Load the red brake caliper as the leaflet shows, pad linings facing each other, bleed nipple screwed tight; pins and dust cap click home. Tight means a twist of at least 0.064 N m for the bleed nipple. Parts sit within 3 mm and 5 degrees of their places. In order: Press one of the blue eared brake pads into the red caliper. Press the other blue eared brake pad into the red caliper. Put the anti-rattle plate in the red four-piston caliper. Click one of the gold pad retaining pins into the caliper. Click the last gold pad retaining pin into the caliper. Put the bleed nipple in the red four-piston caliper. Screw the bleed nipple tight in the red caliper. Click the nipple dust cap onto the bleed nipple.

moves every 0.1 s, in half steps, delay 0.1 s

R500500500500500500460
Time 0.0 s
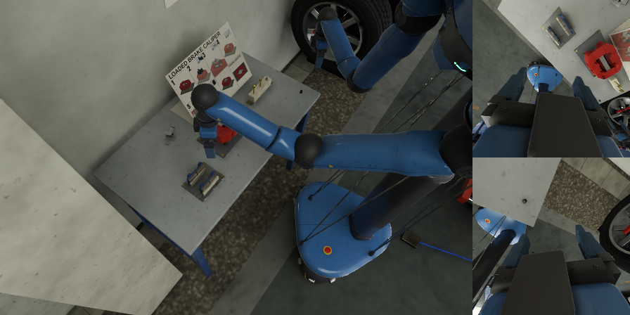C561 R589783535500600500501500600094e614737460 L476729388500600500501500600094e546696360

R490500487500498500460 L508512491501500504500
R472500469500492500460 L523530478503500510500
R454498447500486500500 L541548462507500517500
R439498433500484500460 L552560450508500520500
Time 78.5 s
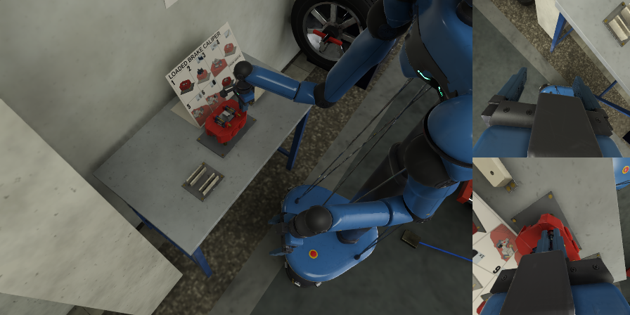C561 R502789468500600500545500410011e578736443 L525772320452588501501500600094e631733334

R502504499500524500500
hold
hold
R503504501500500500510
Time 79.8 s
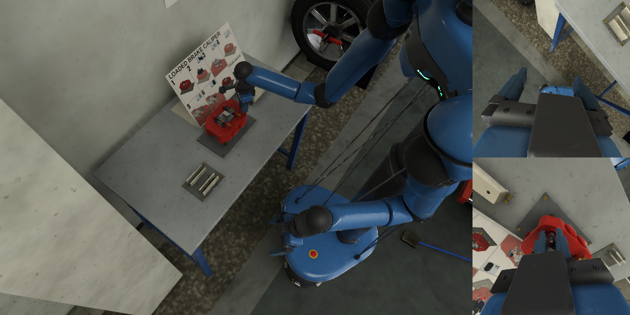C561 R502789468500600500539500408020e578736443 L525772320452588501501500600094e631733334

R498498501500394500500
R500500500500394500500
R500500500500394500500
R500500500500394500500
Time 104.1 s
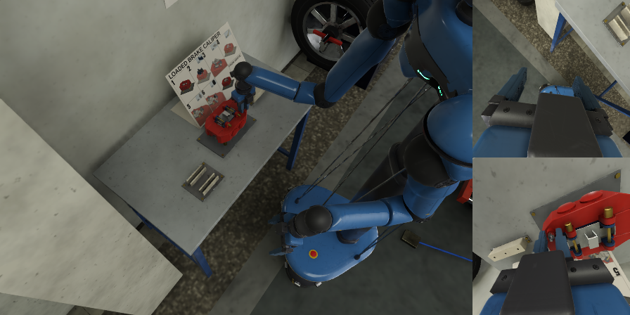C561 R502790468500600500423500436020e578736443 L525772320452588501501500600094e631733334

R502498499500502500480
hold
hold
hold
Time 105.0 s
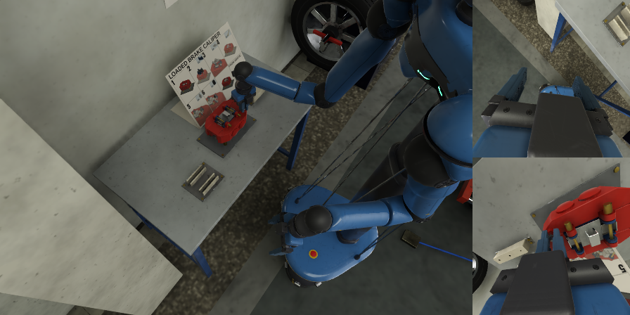C561 R502790468500600500415500448011e578736443 L525772320452588501501500600094e631733334

R501500502500604500500
R501500502500606500500
R500500500500606500500
R501500502500606500500
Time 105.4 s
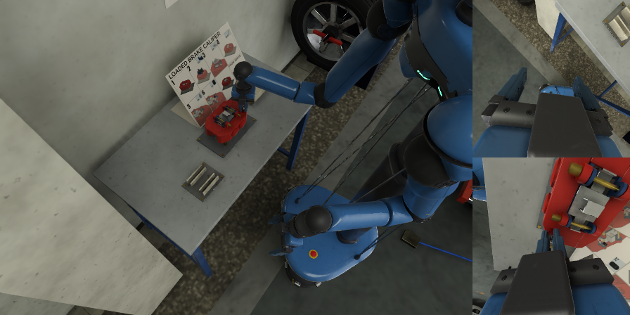C561 R502790468500600500403500524011e578736443 L525772320452588501501500600094e631733334

R501500502500606500500
R501500502500606500500
R500500500500606500500
R500500500500606500500
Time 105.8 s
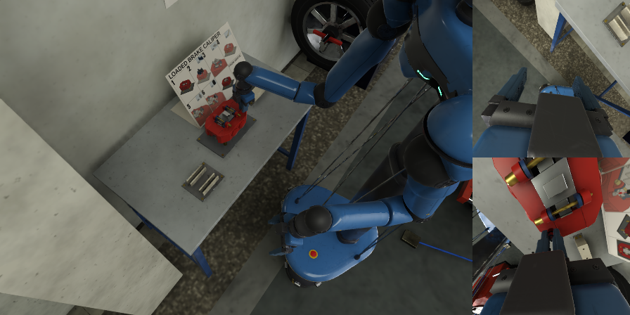C561 R502790468500600500450500587011e578736443 L525772320452588501501500600094e631733334

R502500499500606500500
R503500501500606500500
R502500499500604500500
R502500499500606500500
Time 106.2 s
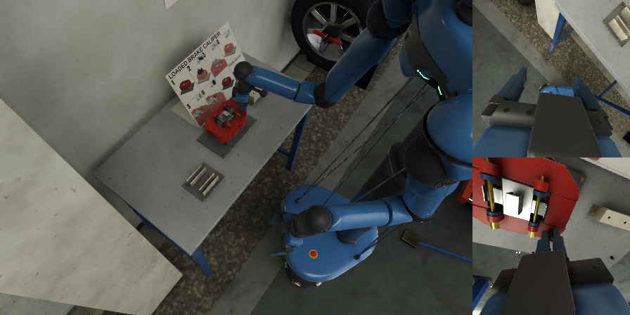C561 R502790468500600500528500596011e578736443 L525772320452588501501500600094e631733334

R502500499500606500500
R502500499500606500500
R502500499500606500500
R500500500500604500500
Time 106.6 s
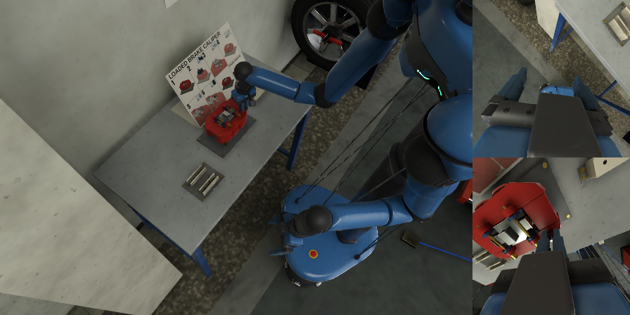C561 R502790468500600500588500547011e578736443 L525772320452588501501500600094e631733334

R500500500500606500500
R500500500500588500500
R500500500500556500500
R500500500500528500500
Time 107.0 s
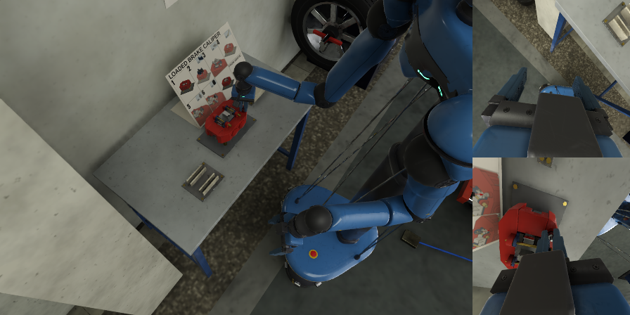C561 R502790468500600500598500480011e578736443 L525772320452588501501500600094e631733334

R500500500500512500500
hold
hold
R500500500500510500500
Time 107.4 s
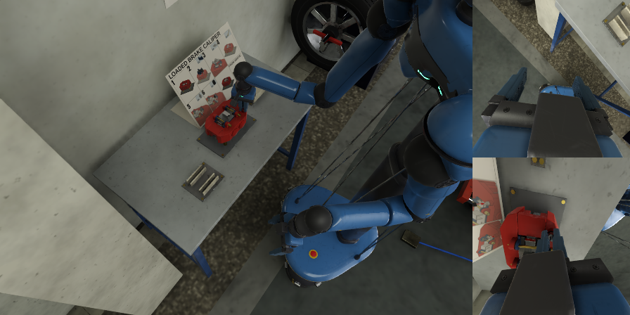C561 R502790468500600500596500472011e578736443 L525772320452588501501500600094e631733334

R500500500500518500500
R500500500500516500500
hold
hold
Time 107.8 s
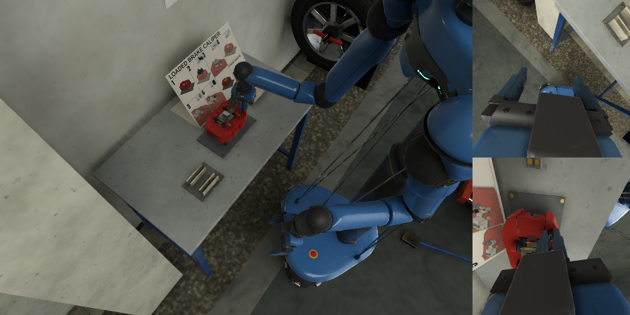C561 R502790468500600500593500464011e578736443 L525772320452588501501500600094e631733334

R500500500500500500511
hold
hold
hold
hold
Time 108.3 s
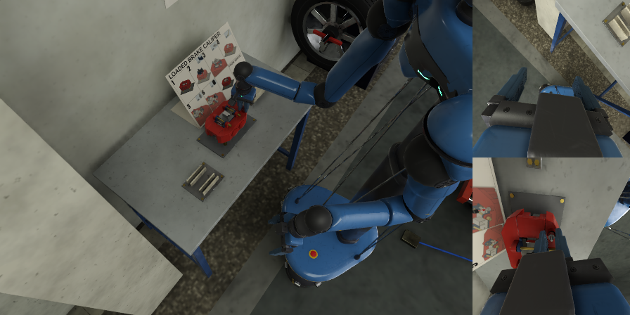C561 R502790468500600500593500464022e578736443 L525772320452588501501500600094e631733334

hold
R500472500
R508450504500496500518
R534462521500482500500
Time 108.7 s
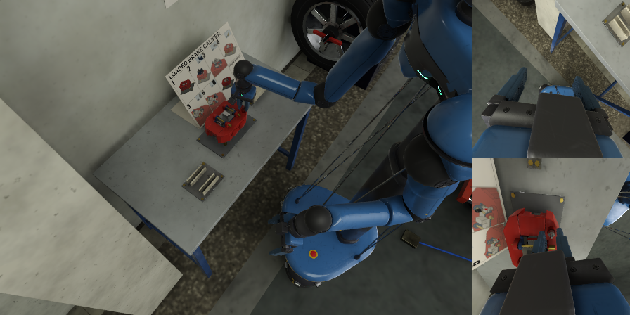C561 R502786468500600500593500464029e578736443 L525772320452588501501500600094e631733334

R560488538500468500500
R574504548500464500500
R576512550500464500500
R576522548500464500500
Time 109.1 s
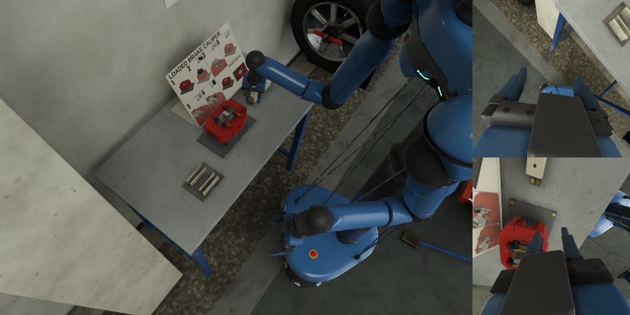C561 R515784477500600500599500486040e585738442 L525772320452588501501500600094e631733334

R573530546499464498500
R571534545501464497500
R571534547502464499500
R571532547502464499500
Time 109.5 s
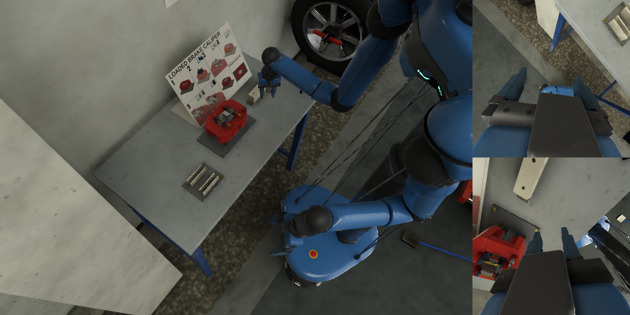C561 R531790487500600500599500514040e594739440 L525772320452588501501500600094e631733334

R573534546502464499500
R573534546500462500500
R571534547500462500500
R571534547502464499500
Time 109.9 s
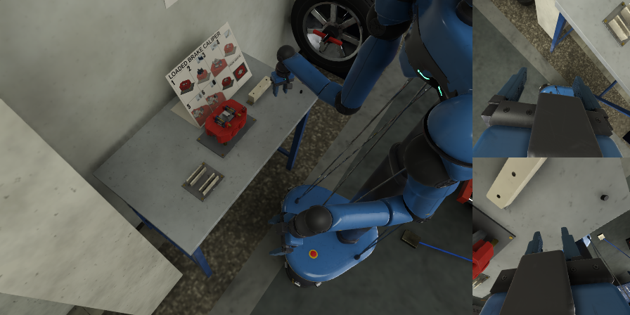C561 R547797497499600499591501541040e599739437 L525772320452588501501500600094e631733334

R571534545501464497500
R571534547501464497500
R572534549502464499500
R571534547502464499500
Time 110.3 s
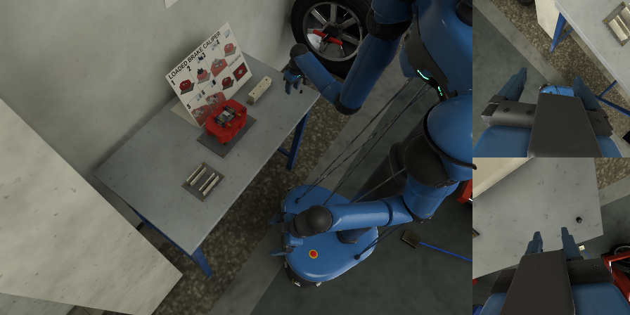C561 R562805508500600499577501564040e599739437 L525772320452588501501500600094e631733334

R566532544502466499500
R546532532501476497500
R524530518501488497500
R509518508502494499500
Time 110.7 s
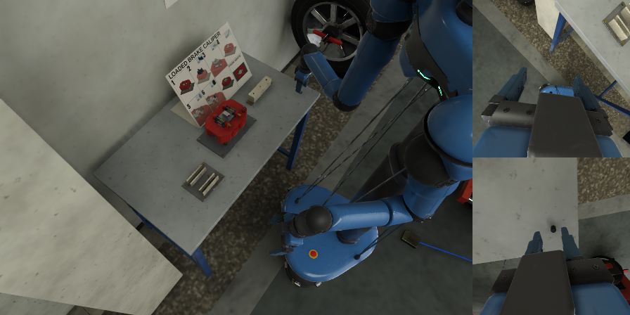C561 R574813516500600499562501579040e598739441 L525772320452588501501500600094e631733334

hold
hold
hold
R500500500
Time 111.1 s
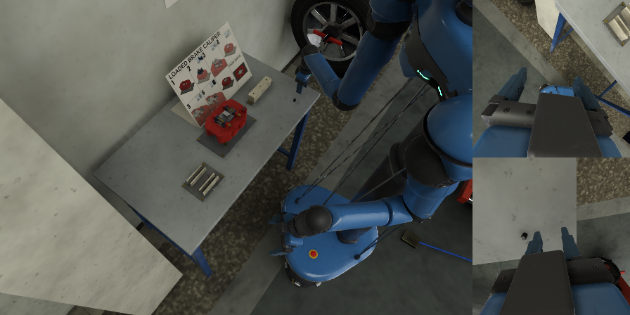C561 R575814516500600500560500580040e598739441 L525772320452588501501500600094e631733334

hold
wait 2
R488494483
R476490463
R465486448
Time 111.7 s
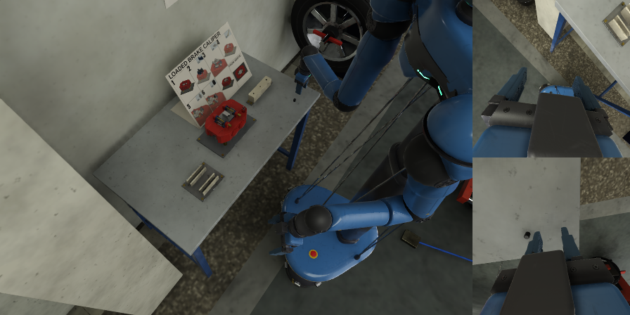C561 R573813514500600500560500580040e598739440 L525772320452588501501500600094e631733334

R461488441
R472500456498502501500
R485512479
R494512494
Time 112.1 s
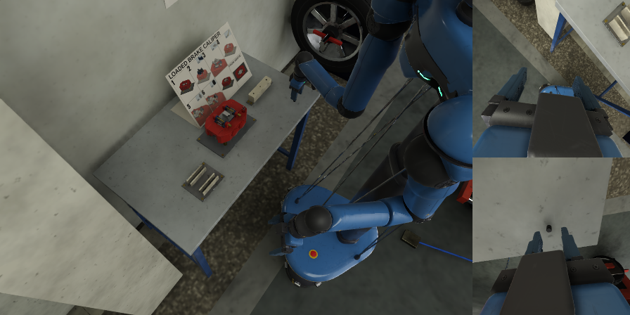C561 R567812503500600500561500579040e601739433 L525772320452588501501500600094e631733334

hold
hold
hold
hold
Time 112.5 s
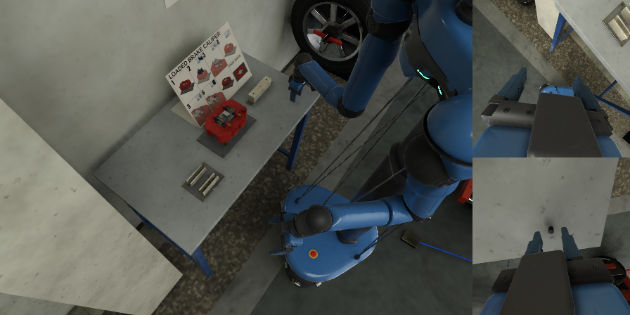C561 R566814503500600499561501579040e601739433 L525772320452588501501500600094e631733334

hold
hold
hold
R500516500500500500486
R500530500
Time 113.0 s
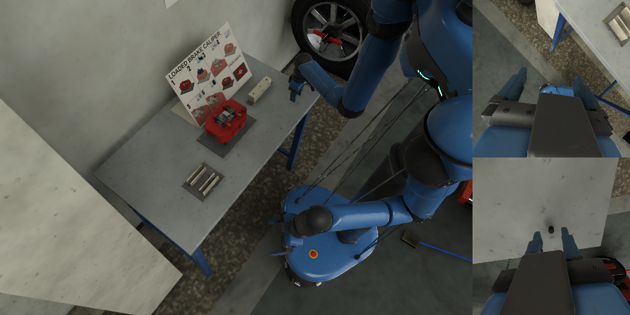C561 R566813503500600499561501579040e601739433 L525772320452588501501500600094e631733334

R500530500502498499500
R500520500
R499510498
hold
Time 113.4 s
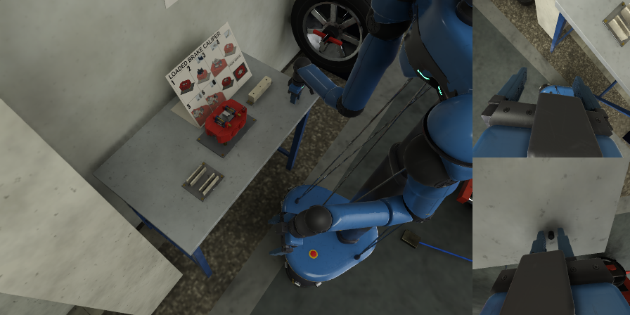C561 R566819503500600500560500580026e600739434 L525772320452588501501500600094e631733334

hold
R500498500500500500474
hold
hold
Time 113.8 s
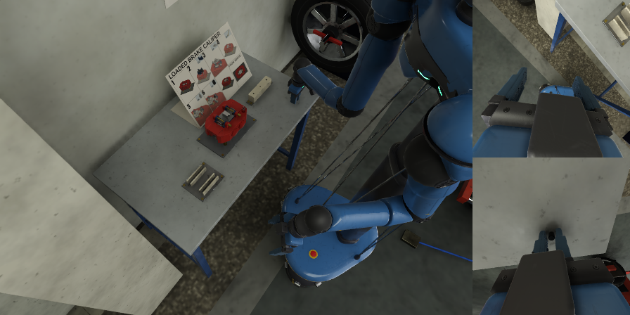C561 R566820503500600500560500580012e600739434 L525772320452588501501500600094e631733334

hold
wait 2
R495478497
R482456491
R459450477499496498500
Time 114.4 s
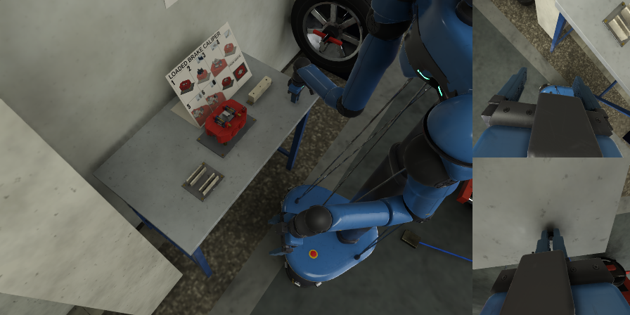C561 R566818503500600500560500580011e601739434 L525772320452588501501500600094e631733334

R434452464497492499500
R422452459498490501500
R420454460501490502500
R420454460501490502500
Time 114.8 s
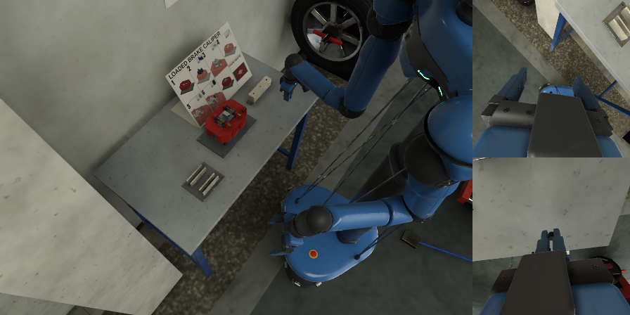C561 R553807496501600500556499583011e602739433 L525772320452588501501500600094e631733334

R422454457498490501500
R422454457498490501500
R420454460498492501500
R422454457498492501500
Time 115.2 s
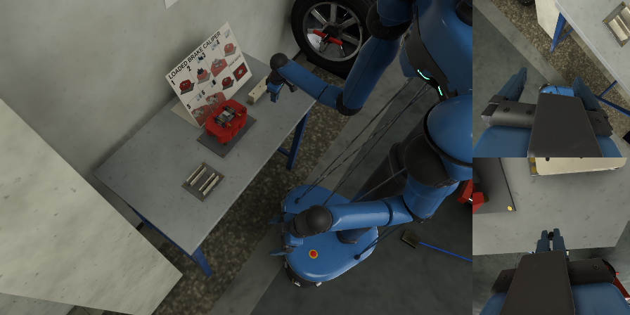C561 R536797487501600501550499587011e599739437 L525772320452588501501500600094e631733334

R420454458498490501500
R420454458498490501500
R420456458498490501500
R420464458501490502500
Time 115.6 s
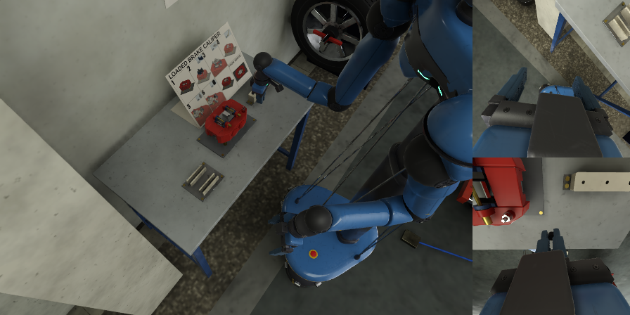C561 R519787477501600500544499590011e589738441 L525772320452588501501500600094e631733334

R425476461500492500500
R447492470498494501500
R470506484
R487510493
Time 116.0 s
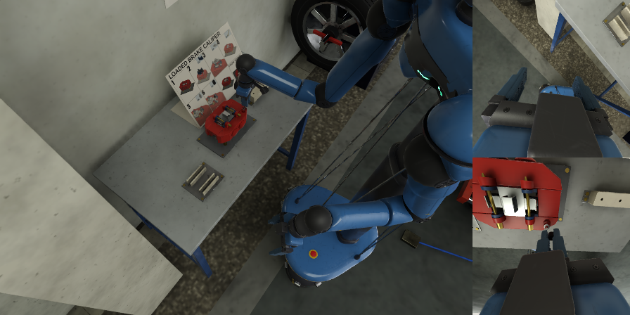C561 R504782469501600500538499592011e578736443 L525772320452588501501500600094e631733334

hold
hold
hold
hold
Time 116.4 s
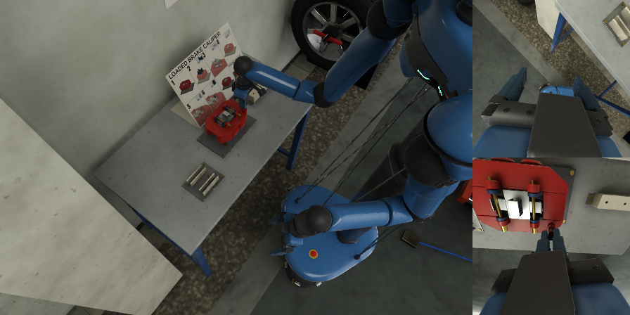C561 R502783468500600500538500592011e577736443 L525772320452588501501500600094e631733334

hold
hold
R500502500
R500508500
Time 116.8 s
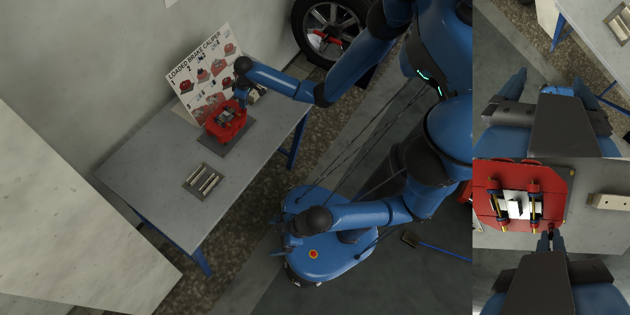C561 R502783468500600500538500592011e577736443 L525772320452588501501500600094e631733334

R500512500
R500514500
R500510500
hold
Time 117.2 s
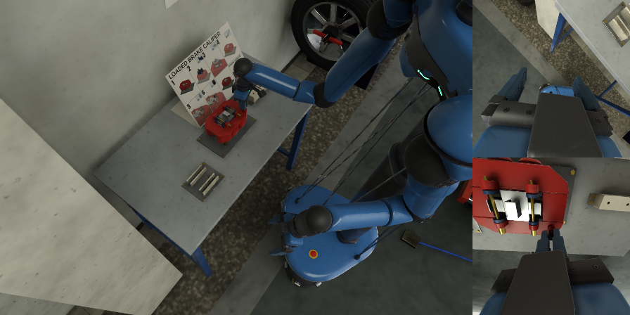C561 R502786468500600500538500592011e577736443 L525772320452588501501500600094e631733334

hold
hold
R500506500
R500512500
R500516500
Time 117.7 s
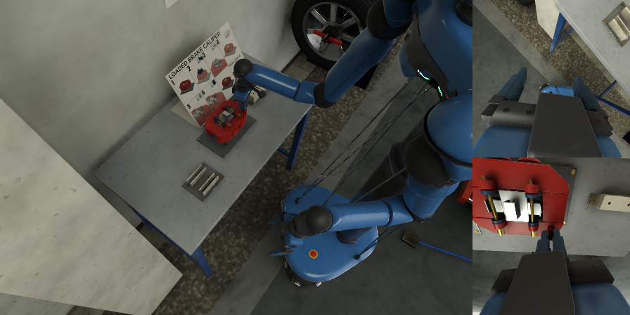C561 R502787468500600500538500592011e578736443 L525772320452588501501500600094e631733334

R500514500
hold
R500514500500500500500
hold
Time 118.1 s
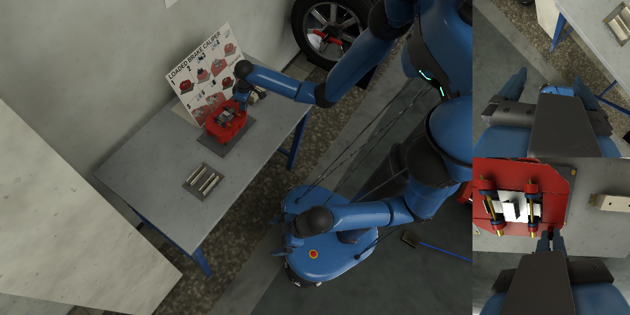C561 R502787468500600500538500592011e578736443 L525772320452588501501500600094e631733334

hold
R500508500
R500504500
R500500500
R500496500
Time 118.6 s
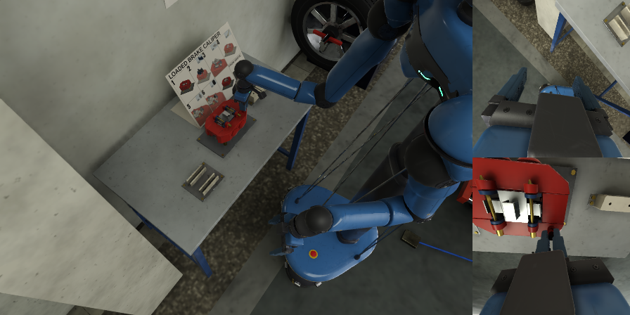C561 R502787468500600500538500592011e578736443 L525772320452588501501500600094e631733334

hold
hold
hold
R500496500500500500519
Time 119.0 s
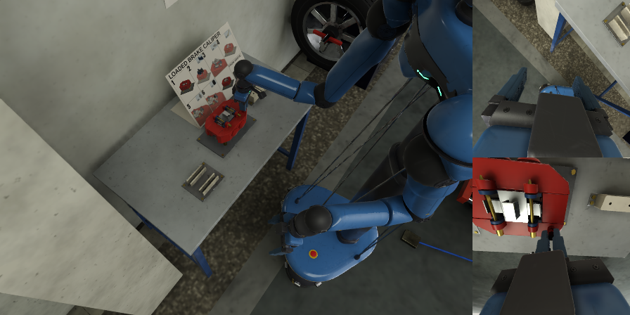C561 R502787468500600500538500592011e578736443 L525772320452588501501500600094e631733334

hold
hold
hold
hold
hold
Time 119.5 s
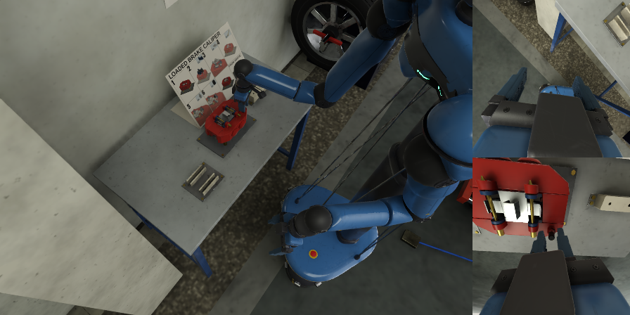C561 R502787468500600500538500592030e578736443 L525772320452588501501500600094e631733334

R501488502
R503468501
R518456509503500503500
R544454520507500510500
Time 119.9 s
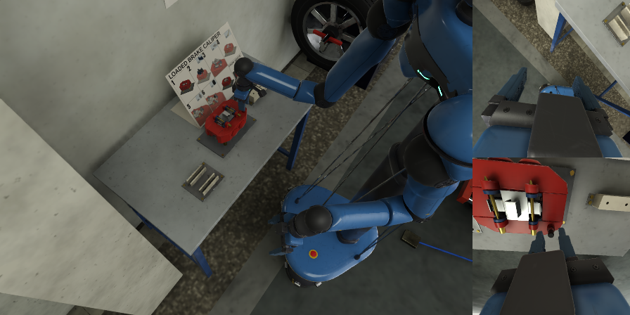C561 R503783468500600500538500592030e578736443 L525772320452588501501500600094e631733334

R563456528510500513500
R571458532513500515500
R571462534513500515500
R569464533513500515500
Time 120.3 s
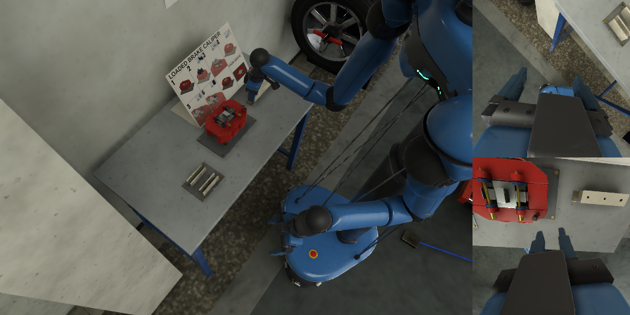C561 R514774474490599507538497592030e590739440 L525772320452588501501500600094e631733334

R556472526510500512500
R539480517507500508500
R520488511
R508496506503500501500
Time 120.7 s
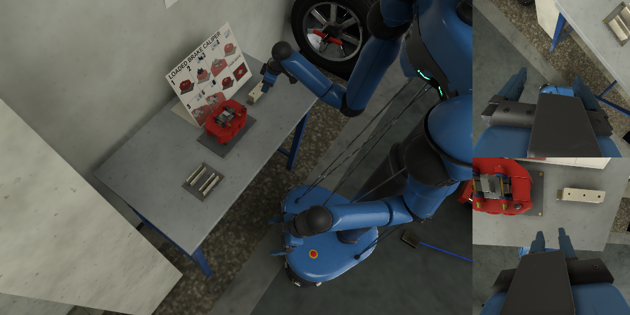C561 R526767480481597514538494592030e602739434 L525772320452588501501500600094e631733334

hold
hold
hold
hold
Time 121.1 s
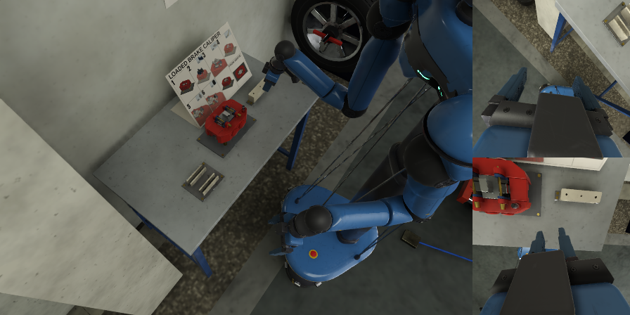C561 R527767480480597515538494592030e603739434 L525772320452588501501500600094e631733334

hold
hold
hold
hold
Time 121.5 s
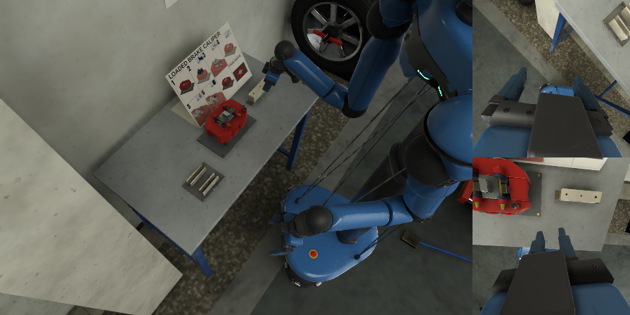C561 R527767480480597515538494592030e603739434 L525772320452588501501500600094e631733334

hold
hold
hold
hold
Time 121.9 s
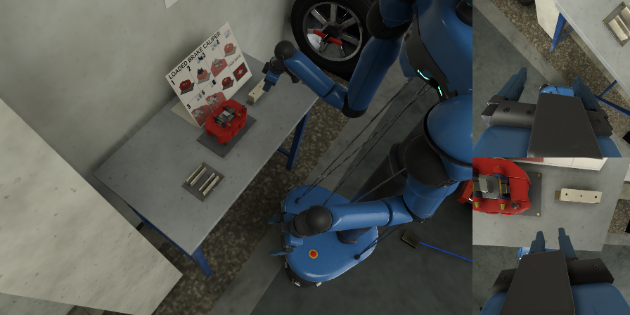C561 R527767480480597515538494592030e603739434 L525772320452588501501500600094e631733334

done
